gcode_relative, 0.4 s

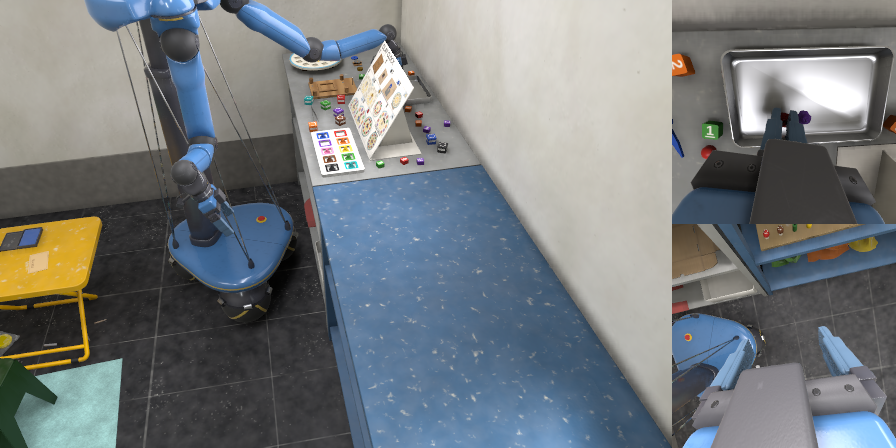R 259 -463 773, 40 16 -90, 38 -93 0, 94. L 660 527 816, 30 6 -95, 19 -98 0, 11. Base. Camera 972 -1713 1884, -21 74 -63, 97 24 -4

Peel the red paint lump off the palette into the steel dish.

T2 G91 G1 X-0.3 Y0.8 Z-6.0 A0.0 B0.0 C0.0 S23.3
